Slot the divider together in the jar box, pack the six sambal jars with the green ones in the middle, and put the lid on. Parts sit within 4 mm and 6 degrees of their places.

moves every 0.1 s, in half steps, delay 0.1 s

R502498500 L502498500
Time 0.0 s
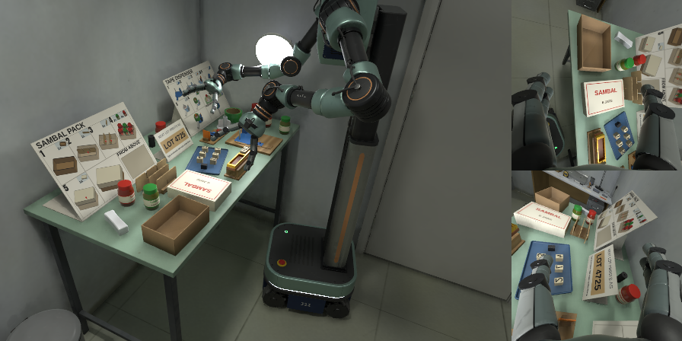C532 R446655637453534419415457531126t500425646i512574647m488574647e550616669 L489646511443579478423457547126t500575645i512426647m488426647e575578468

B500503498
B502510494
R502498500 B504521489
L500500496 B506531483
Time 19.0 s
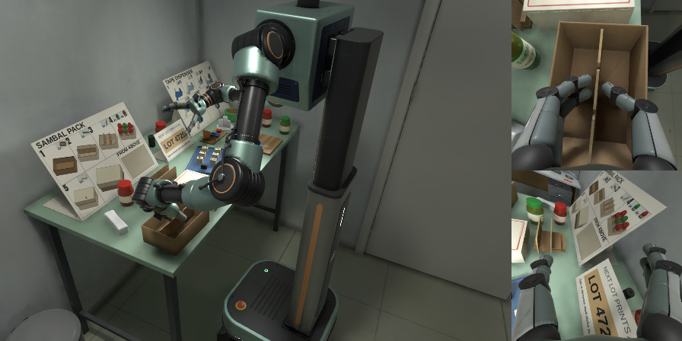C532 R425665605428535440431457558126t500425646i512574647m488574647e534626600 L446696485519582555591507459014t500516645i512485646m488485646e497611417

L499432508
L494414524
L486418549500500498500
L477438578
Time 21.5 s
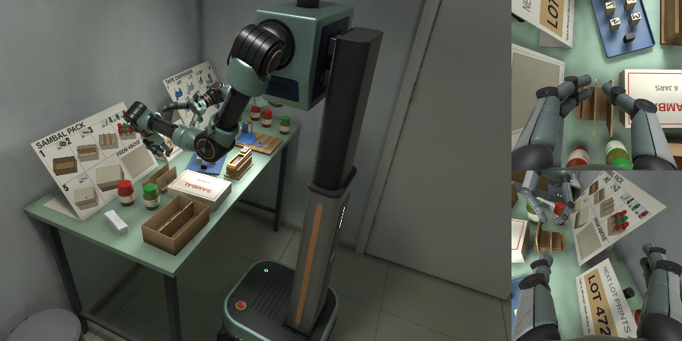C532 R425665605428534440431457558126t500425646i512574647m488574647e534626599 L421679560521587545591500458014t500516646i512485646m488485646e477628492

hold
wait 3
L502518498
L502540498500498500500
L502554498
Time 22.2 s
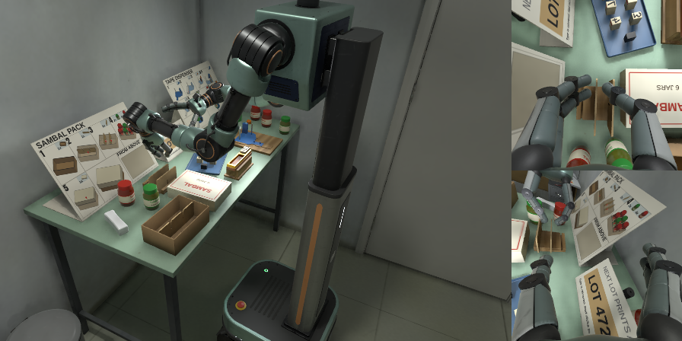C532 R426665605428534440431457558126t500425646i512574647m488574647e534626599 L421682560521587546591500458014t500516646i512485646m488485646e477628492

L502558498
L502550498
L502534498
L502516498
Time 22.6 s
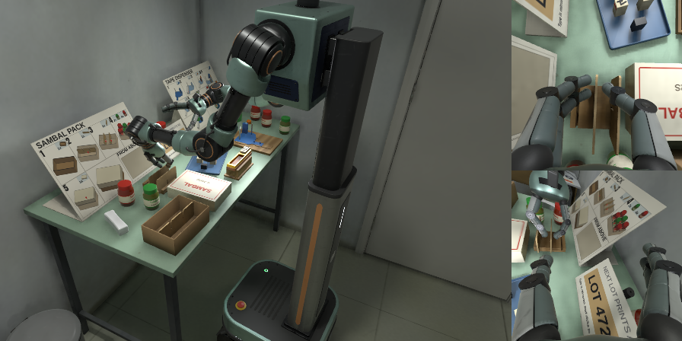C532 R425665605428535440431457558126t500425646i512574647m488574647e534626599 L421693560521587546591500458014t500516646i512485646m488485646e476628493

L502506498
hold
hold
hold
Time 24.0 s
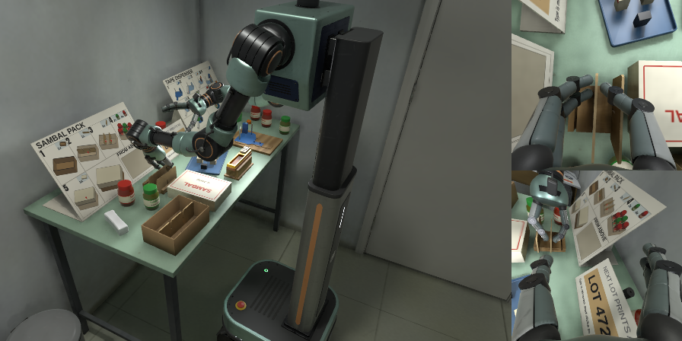C532 R425665605428534440431457558126t500425646i512574647m488574647e534626599 L421695560521587546591500458007t500512646i512488646m488488646e476628493

Lt500495500i500504500m500505500
Lt500495500i500504500
Lt500499500i500505500m500501500
Lt500495498i500503499m500504499
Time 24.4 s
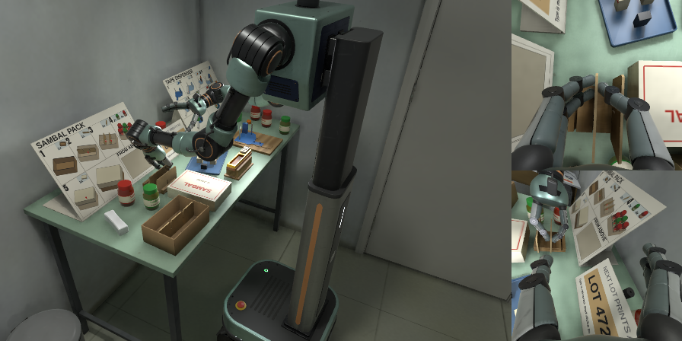C532 R425665605428534440431457558126t500425646i512574647m488574647e534626599 L421695560520587546591500458001t500509646i512491647m488491647e476628493

Lt500487493i500509496m500510495
Lt500478488i500514493m500516492
Lt500477487i500516492m500518491
Li500516492
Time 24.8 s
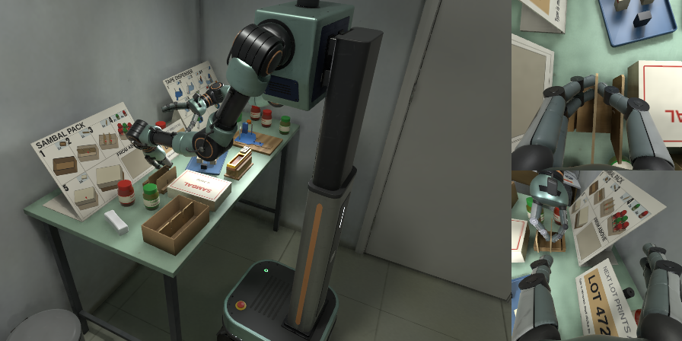C532 R425665605428535440431457558126t500425646i512574647m488574647e534626599 L421695560520587546591500458000t500507645i512492646m488492646e476628493

L502484498
L502462498
L502438498
L502414498500498500500
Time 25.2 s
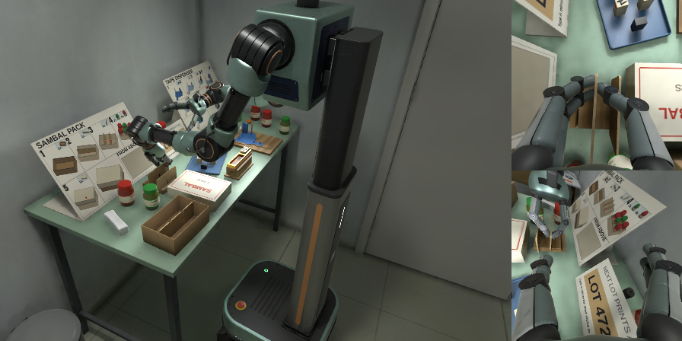C532 R425665605428534440431457558126t500425646i512574647m488574647e534626599 L421688560520587546591501459000t500507645i512492646m488492646e478628492

L507408487500490500500
L513416467500478500500
L518442451500470500500
L521472446500466500500
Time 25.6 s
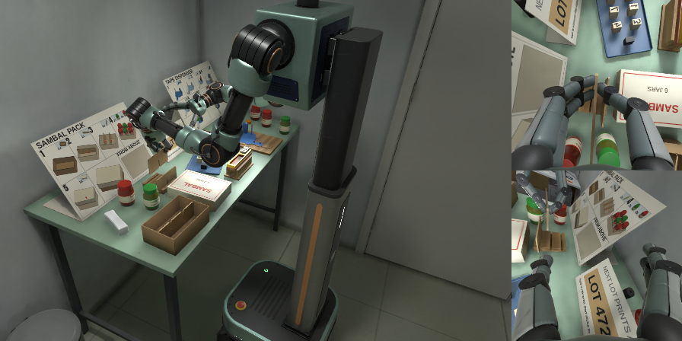C532 R425665606428534440431457558126t500425646i512574647m488574647e534626599 L423671554513587548596501472000t500507645i512492646m488492646e484632486

L521490444500462500500
L521494444502462500500
L521496446502462500500
L521496446500462500500
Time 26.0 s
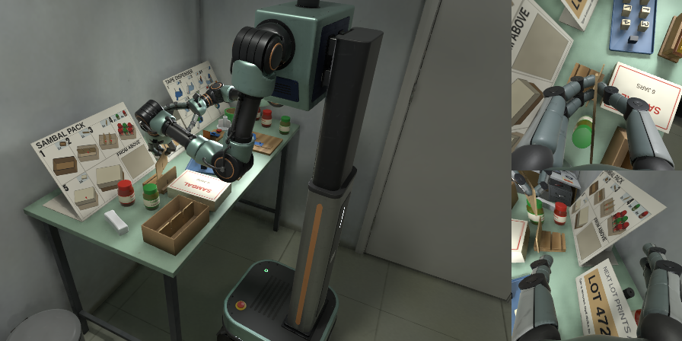C532 R425665605428534440431457558126t500425646i512574647m488574647e534626600 L427669542498586550600502501000t500507645i512492646m488492646e495635472

L521496446500462502500
L523498444500462502500
L523500444500462502500
L521500446500462500500
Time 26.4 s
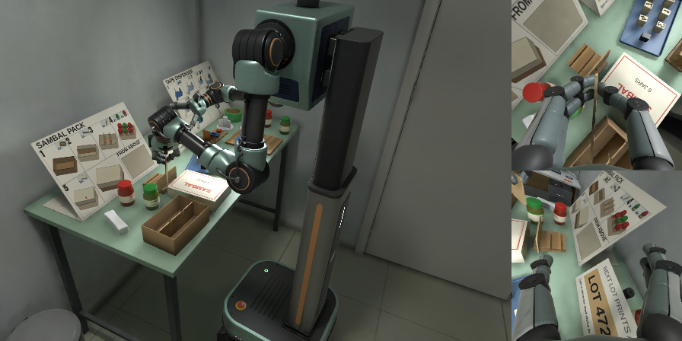C532 R426665605428534440431457558126t500425646i512574647m488574647e534626600 L431669530484586547596503528000t500507645i512492646m488492646e506634459

L521500446500460500500
L521502448500462502500i500517491
L521504446498462502500
L521504446498460502500
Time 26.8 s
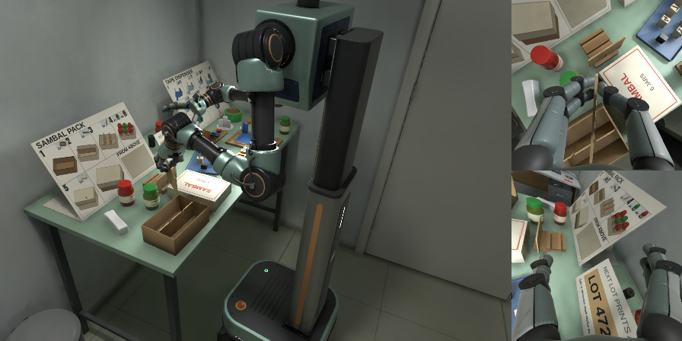C532 R425665605428534440431457558126t500425646i512574647m488574647e534626600 L435670518470587540584503555000t500507645i512492646m488492646e516631448

L521504446500460502500
L521506448500462502500
L521506448498462502500
L521504450498462500500
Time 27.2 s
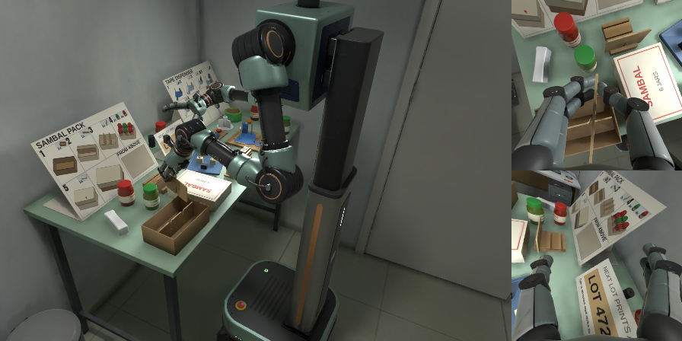C532 R425665605428534440431457558126t500425646i512574647m488574647e534626600 L438671507459586529564504576000t500507645i512492646m488492646e525626441

L518506451498464500500
L516504457500470502500
L513510469500478502500
L508520481498486500500
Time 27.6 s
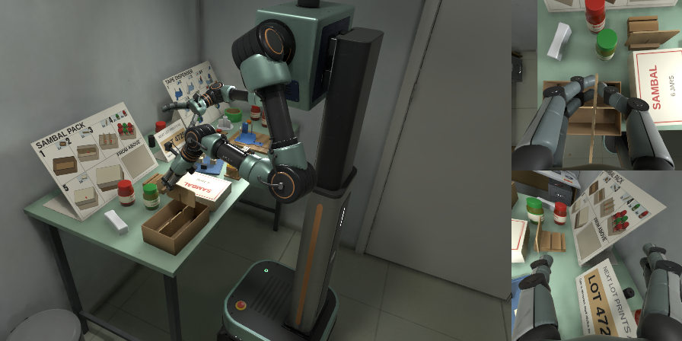C532 R425665605428534440431457558126t500425646i512574647m488574647e533626600 L441672497453586519546505589000t500507645i512492646m488492646e531622437

L505520490
hold
L502502500
hold
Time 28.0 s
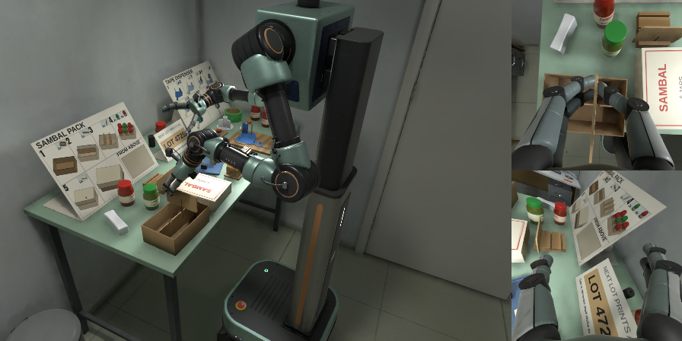C532 R425665605428535440431457558126t500425646i512574647m488574647e533626600 L442675496453587517543505590000t500507645i512492646m488492646e533622438

hold
hold
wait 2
L502510500500500502500
L502520500
